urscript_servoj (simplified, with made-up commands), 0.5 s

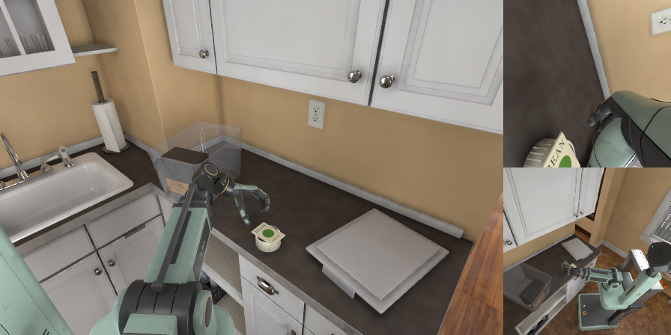R joints 5 96 15 15 -51 -86 25, 469 -202 103, -46 -45 -77, 70 -71 0, 68, tips 15 -3 125, 18 98 126, 4 64 114, -13 68 115. Torso joints 630. Camera -299 -193 766, 85 0 -52, -2 -100 -4
servoj([0.0940, 1.6699, 0.015, 0.015, -0.8947, -1.5001, 0.4386])
rq_move(73)
set_thumb([0.015, -0.003, 0.125])
set_index([0.018, 0.098, 0.126])
set_middle([0.004, 0.064, 0.114])
set_ring([-0.013, 0.068, 0.115])
set_torso([0.630])

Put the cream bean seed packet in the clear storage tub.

rq_move(65)
set_thumb([0.015, -0.012, 0.123])
set_index([0.015, 0.105, 0.123])
set_middle([0.006, 0.043, 0.075])
set_ring([-0.010, 0.040, 0.066])
